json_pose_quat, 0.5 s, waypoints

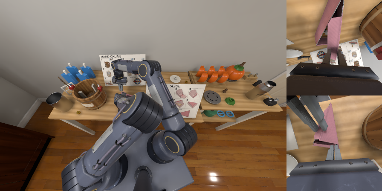R 575 -10 123, -23 12 -97, 44 90 0, 3. L 495 -12 135, 70 -7 -71, 42 85 33, 21. Base. Camera 40 -24 781, 52 -18 -83, -33 -94 0
{"right": {"position": [0.575, -0.010, 0.123], "rotation": [0.126, -0.222, -0.966, -0.031], "gripper": 0.003}, "left": {"position": [0.495, -0.012, 0.135], "rotation": [0.375, 0.268, 0.884, 0.072], "gripper": 0.021}, "base": [0.000, 0.000, 0.000]}

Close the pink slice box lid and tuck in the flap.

{"right": {"position": [0.565, -0.009, 0.129], "rotation": [0.103, -0.222, -0.969, -0.026], "gripper": 0.000}, "left": {"position": [0.487, -0.028, 0.125], "rotation": [0.394, 0.304, 0.848, 0.185], "gripper": 0.020}, "base": [0.000, 0.000, 0.001]}
